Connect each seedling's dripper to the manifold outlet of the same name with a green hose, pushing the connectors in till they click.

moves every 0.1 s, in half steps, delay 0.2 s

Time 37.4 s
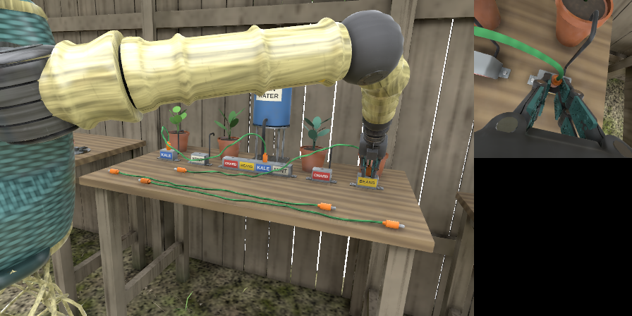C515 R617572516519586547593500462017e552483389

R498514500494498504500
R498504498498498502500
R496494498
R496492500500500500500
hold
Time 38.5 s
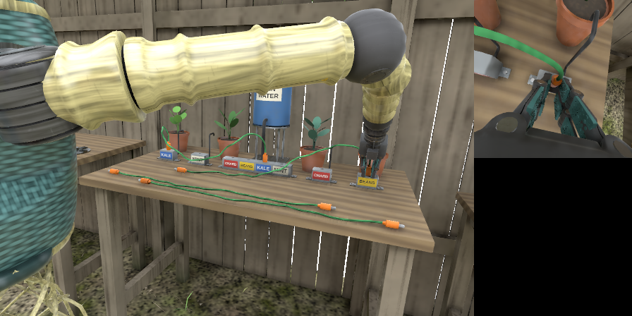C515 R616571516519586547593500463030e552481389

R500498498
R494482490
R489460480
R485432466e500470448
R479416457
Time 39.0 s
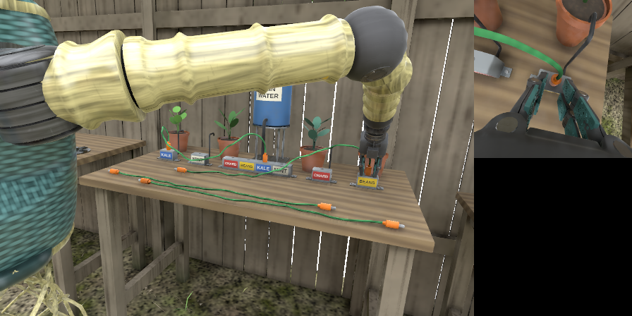C515 R616569514519586547593500463030e552478385

R465414459502504504500
R447418466506512506500
R427432480508518510500e488454444
R410444493510524514500e487458456
R400460507512526516500e487462468
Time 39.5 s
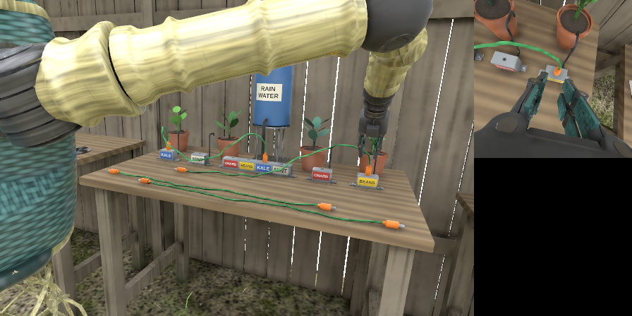C515 R606548504519585548590504457030e549466368

R396470515513526518500e487464478
R391476519513526522500e488470488
R391480521513526524476e490474496
R393486525511522526500e492478502
R395490527511520528500e492478508
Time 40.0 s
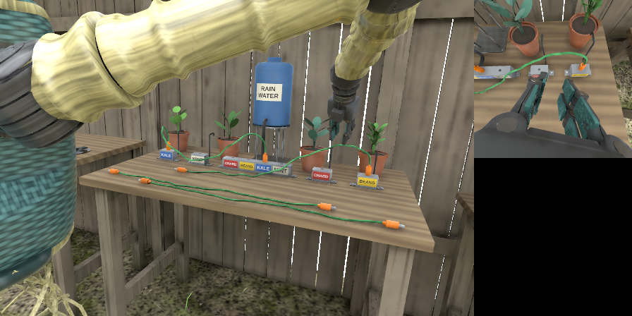C515 R579538507518582554575524438030e546457362

R395490529509518530500e494484512
R395492527507516532500e498492516
R397494529505514534500e499494520
R397496531503510536500e501500526
R397498531499508536500e501502530
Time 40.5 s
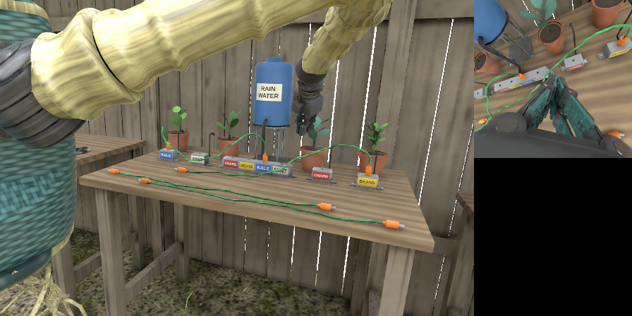C515 R551536514506581559552547429002e544452366

R397498533497508536500e503506536
R399498533495506536500
R401500533493502536500
R401502533491502536500e505518550
R401504533487502536500e504522554
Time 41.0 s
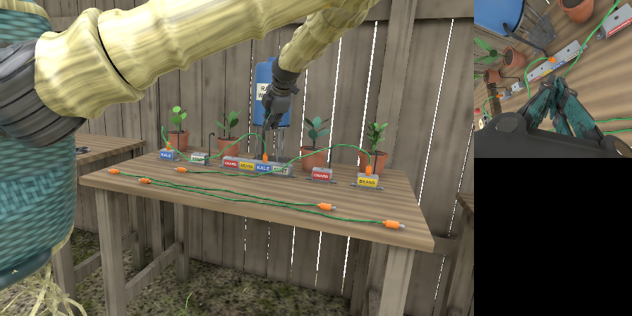C515 R524535522485581557528559424002e544452376

R401506533487502536500e502522558
R401508533485500534500e502526562
R403512533483500534500e502530566
R405516535483502534500e500532568
R405520535483502534500e496534572
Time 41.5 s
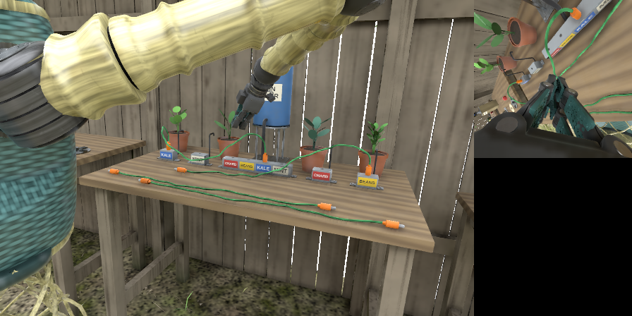C515 R497536531460579547508554416002e545457393

R405522533483502532500e496540570
R407528533481502531500e494546572
R409534531479500531500e492552574
R415544531479502529500e490558574
R419552530479502529500e490566570
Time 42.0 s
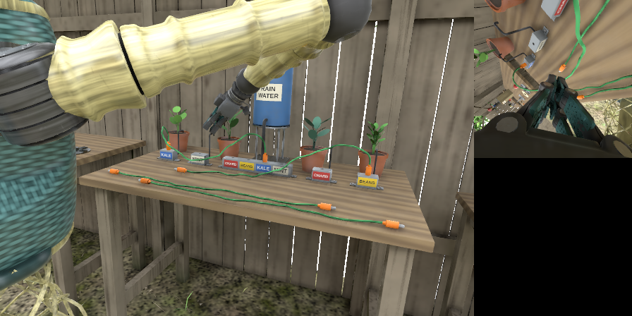C515 R471543540439571535492538408002e543468413

R425562528479502529500e490576566
R435572524477504527500e488584562
R451578519477504525500
R470576513479504523500
R486562508483504520500
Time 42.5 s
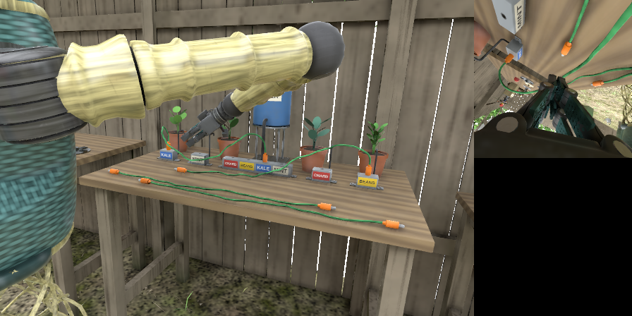C515 R451559547422559522483514403002e539488431

R494548506488504516540
R498530502494502508540
R498518500498500502540e500524502
R498508500500500500527e500510500
Re500500500
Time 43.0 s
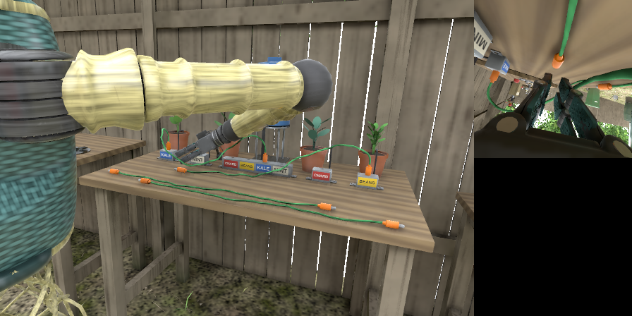C515 R448573549415550518480500402042e538500434

hold
hold
hold
hold
hold
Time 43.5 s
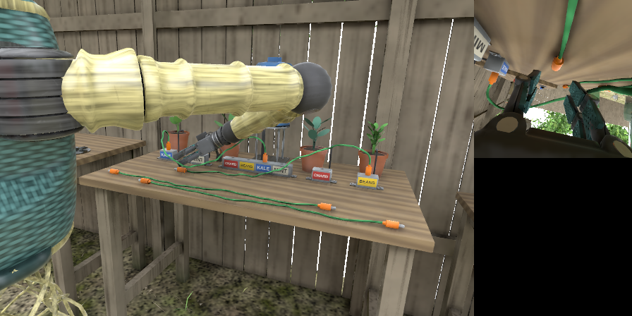C515 R448574549415550518480500402055e538501435

R502500500
hold
R500500500
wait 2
R500510502500500502475
R502522504502498506500
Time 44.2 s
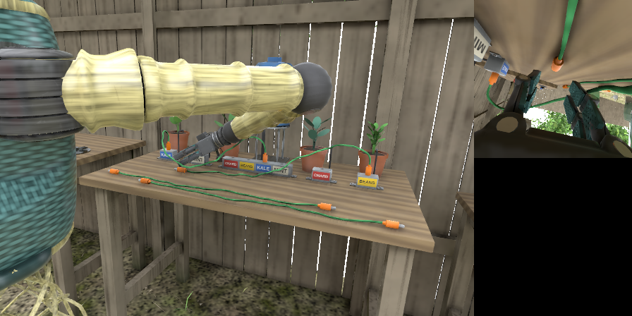C515 R448574549415550518480500402055e538501434

R504530504502498508500
R504530502502498506500
R500522502
R498516502
R498512500e500516498
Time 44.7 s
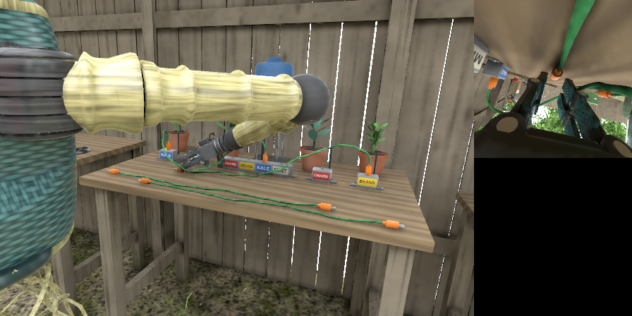C515 R449580550413546517481500402030e538508435

R500508500e500512500
hold
hold
hold
R500500500500500500470
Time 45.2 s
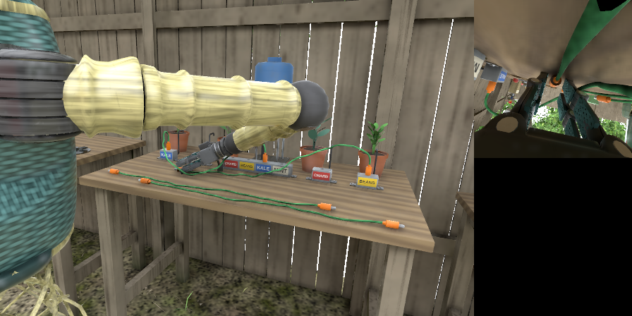C515 R449582550413545517481500402030e538510435

hold
hold
R498500500
hold
hold
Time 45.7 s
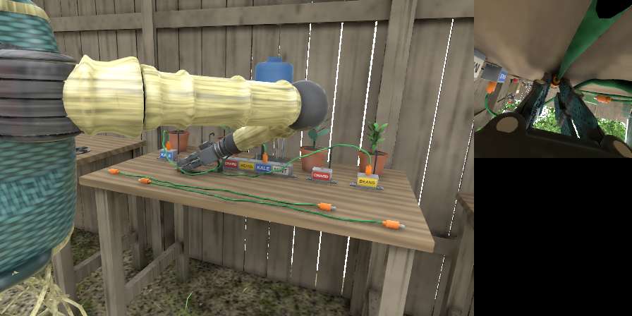C515 R449582550413545517481500402017e538510435

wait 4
R498500500
hold
hold
R498488500
R498472498502500496500
R500452498508496490500
R500440498515492482500
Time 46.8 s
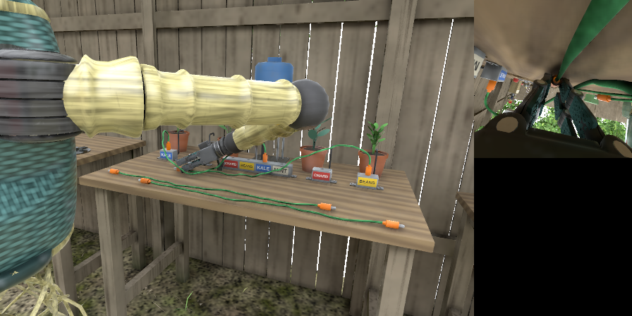C515 R449579550413546517481501402017e538508435

R502430498519490475500e502422492
R504424498521490471500
R506422498523490471500
R508424498523490471500
R516424502521490469500
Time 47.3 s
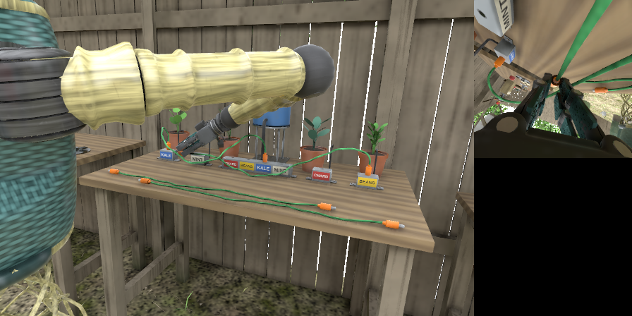C515 R450561549424561520492522403017e538486433

R520426503519490467500e482402485
R524430503519490467500e483412481
R532434503519490467500
R542438505519490467500
R548444507517490466500
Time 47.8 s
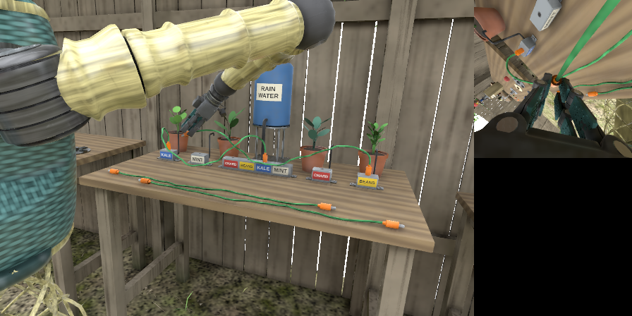C515 R456541550442577527510540409017e534461428

R554454510515488466500e480440483
R560464510515488464500e482450483
R568474510513488464500
R570482510511488464500
R572490512511486464500
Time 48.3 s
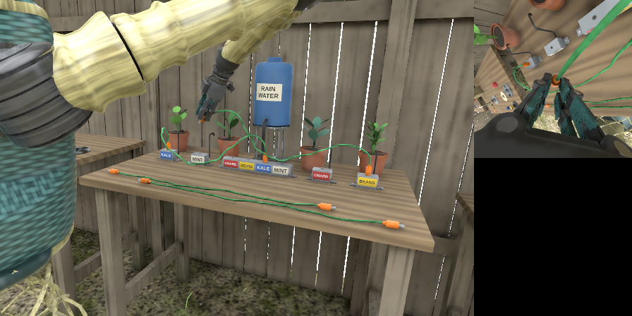C515 R472530552465587535534546418017e529445423

R574498514511486464500e488474496
R576508512509484464500e490482500
R574516512507484464500e488484504
R570528512505482464500e490492510
R566538512505480464500
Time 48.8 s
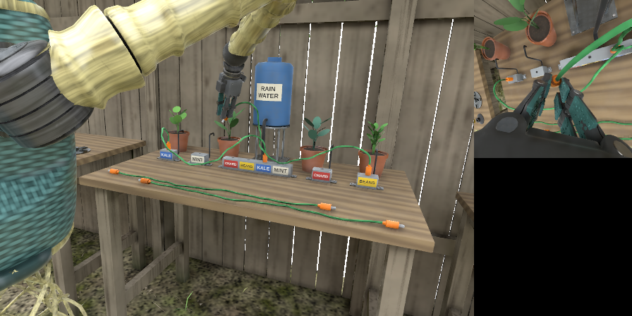C515 R492530555489591539559538429017e526439422

R558552510505480466500
R550562507503480468500
R538572505503476468500e489508528
R528576503503476470500e489510530
R518576501501476472500e487508532
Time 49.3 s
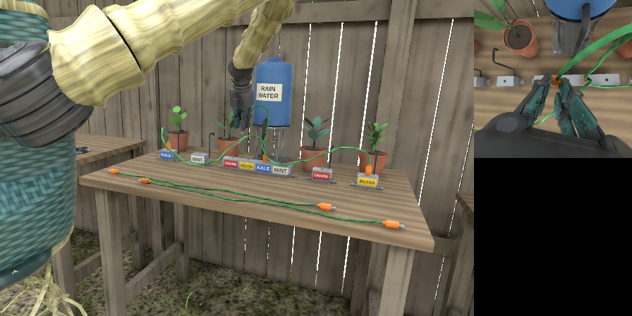C515 R507544558509590542581518444017e523439427

R510566500501476474500e483506534
R504552500501480478500e485504526
R502538498502486484500
R502524498502492492500
R500514498
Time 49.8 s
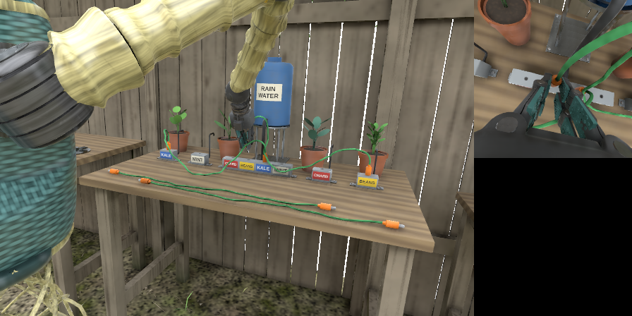C515 R511560558519586547592500461017e520441434

hold
hold
hold
hold
R500510502
R502518502498500498500
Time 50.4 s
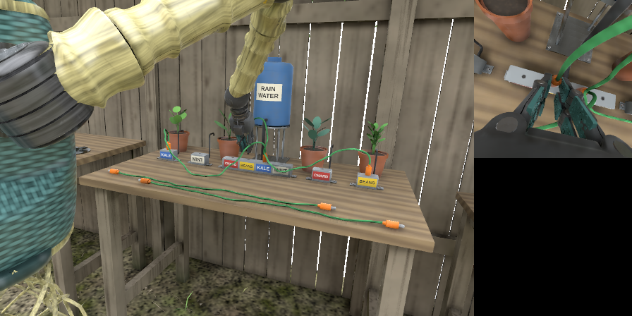C515 R511562558519586547593500463017e520441435

R502522500
R500520500500500498500
R500516500
R500512500
R500512500
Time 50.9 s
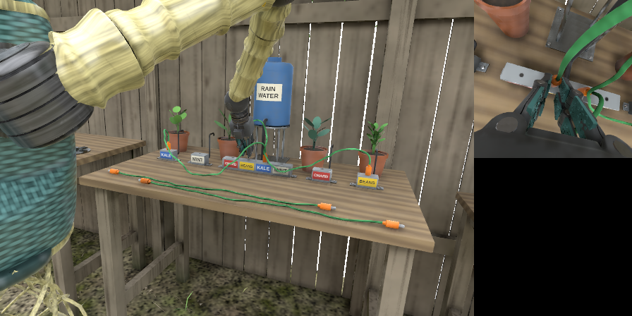C515 R511567558520586546593498463017e519443438

R500516500
R498522500e506516506
R500528500498500502500e508522508
R500532502496500502500e506522512
R500538502494500504500
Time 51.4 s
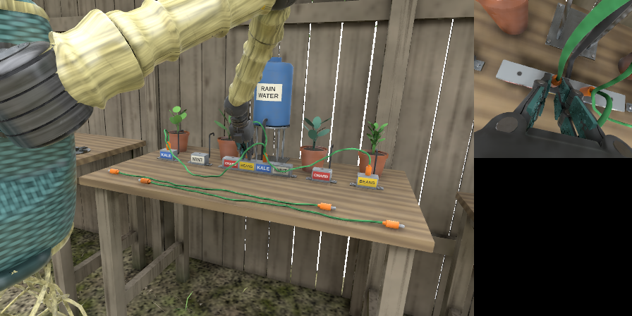C515 R511570558521586547593498463017e520446439

R500538502
R500542502492500504500
hold
hold
R500532500
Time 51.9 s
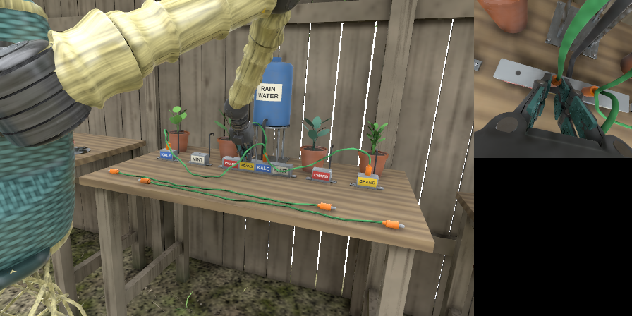C515 R511571558521586547593498462017e520447440

R500520500494498502500
R498508500496498502500
R498500500498500500500
R498498500500500500500
R498496500
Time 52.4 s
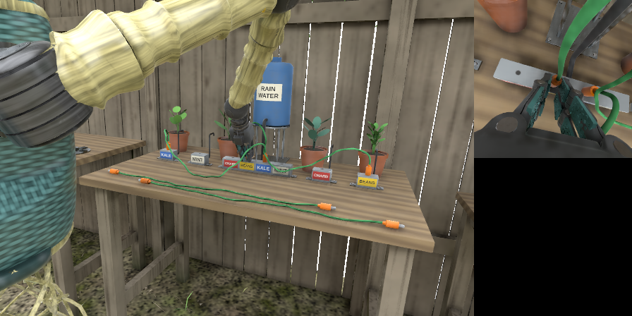C515 R511571558521586547593498463017e519446439

hold
hold
R498496500500500500513
hold
hold
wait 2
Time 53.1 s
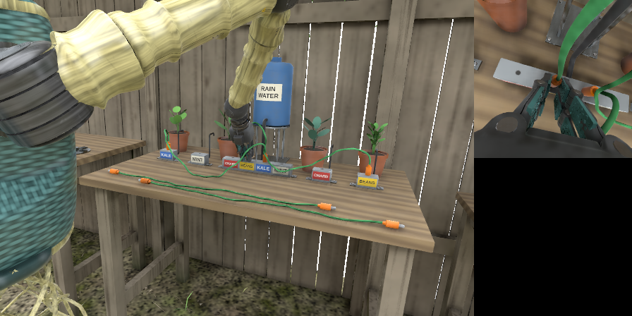C515 R511571558521586546593498462017e519446440

hold
hold
hold
R498492494
R492474484
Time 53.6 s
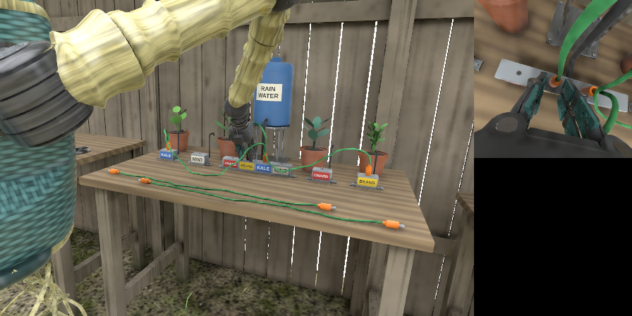C515 R511571558521586546593498462030e519445439

R487448472e503466462
R481428459e504452446
R475418455500502502500e500444442
R467420457500506506500e496446446
R453428463500512514500e493456452
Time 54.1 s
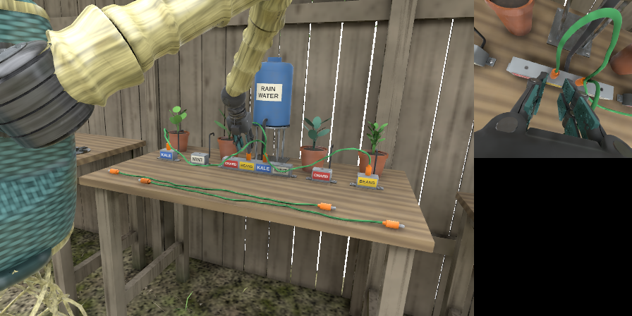C515 R507556550521586547592499462030e519435429

R439438468499520520500e493466462
R427450472497524526500
R417460478497526528500
R410468483499526530500
R406476485499524532500e496492498
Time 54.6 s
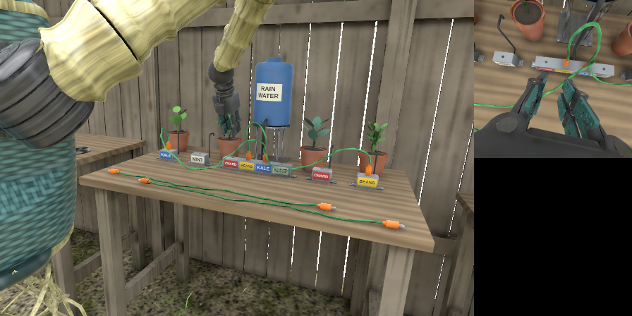C515 R490540541512589543583515446030e517425420

R406482487499524532477e500500502
R408486491497524532500
R404490495497522534500
R404494495497520534500e500508514
R406496495495520534500e504514516
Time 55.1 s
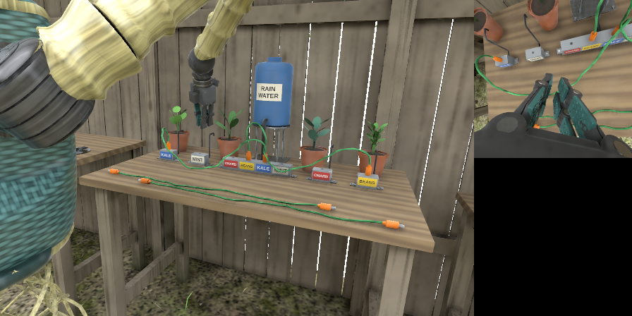C515 R465535538496591541561535429004e514423421

R408498497495520536500e503518520
R406500499495518536500e503520524
R404502501493516536500e503524528
R406504501491516536500e503528532
R408508501491516536500e505532532
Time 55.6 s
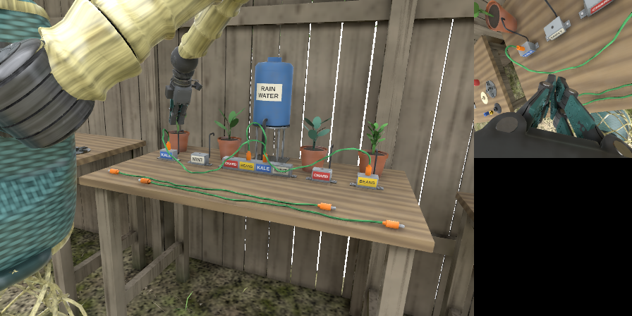C515 R440535537475588539534546418004e514426427

R410512499491516536500e507536536
R410514499489516538500e505540540
R412518501487514538500e505546544
R412524501487514536500e503554548
R416532501485514534500
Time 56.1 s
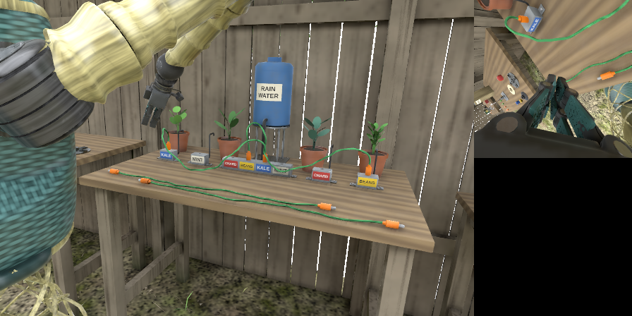C515 R416538537453580536506544410004e514435437

R418538502485514536500
R424546502485514536500
R430558502483514534500
R440566502483514534500
R450574503483514534500
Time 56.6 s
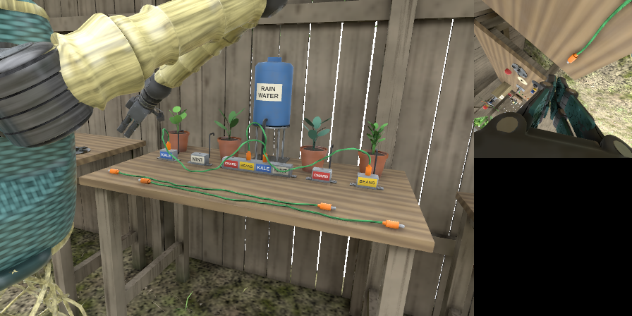C515 R395549537435568533482528406004e513451451

R464578503481514531500e529638531
R478576503481514529500e536648515
R488568502483512526500e532634503
R494554500487510520500
R498536500492506514540
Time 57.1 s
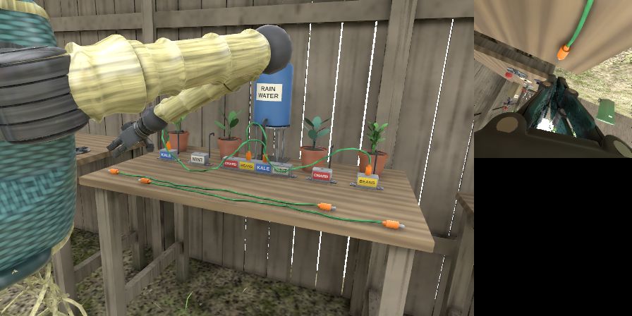C515 R386568538422554531466505406004e520485458

R500522502498504506540
R500512502500502502540
R498504500500500500533
hold
hold
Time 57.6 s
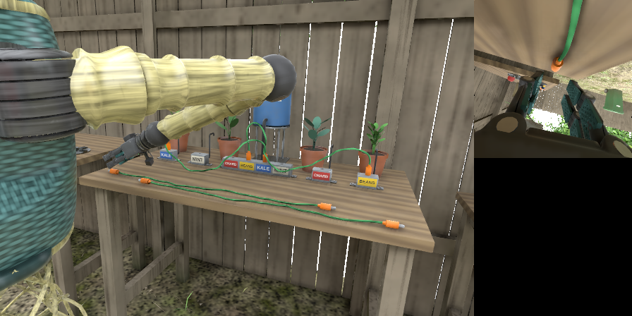C515 R386574538419550532463500407056e522496457

hold
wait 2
R500510502500500500475
R500520504
R502526504
R502526504
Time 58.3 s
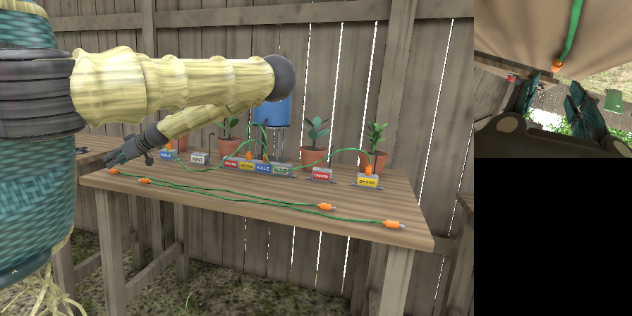C515 R386576539420550532463500407041e522497457

R502522502
R500516502
R500510500
R500506500
hold
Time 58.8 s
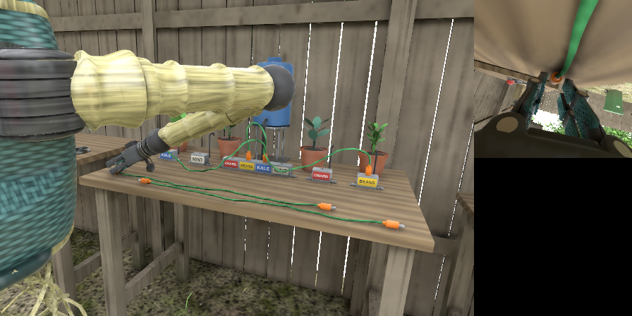C515 R386581539419550532463500407030e522502458

hold
R498500498500500500470
hold
R500500500
hold
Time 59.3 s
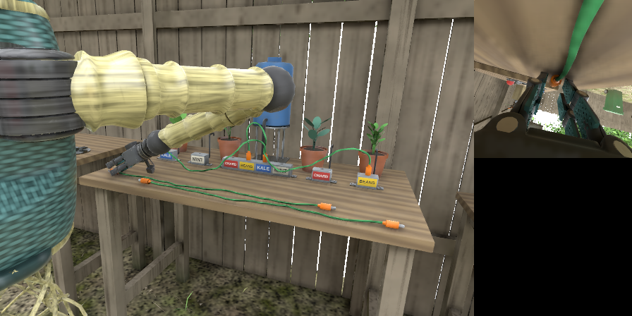C515 R386582539419550532463500407019e522502458

hold
hold
R500488500502500498500
R500474500504498496500
R500458500506494490500
